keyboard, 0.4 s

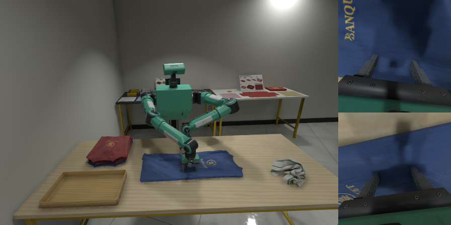R 112 777 993, 0 98 21, -100 1 -3, 75. L 109 775 1142, 2 98 -21, -100 1 -3, 75. Base. Camera 797, -1 35 94, 100 3 0

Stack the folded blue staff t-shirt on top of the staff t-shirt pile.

R> f3 w1 L> f3
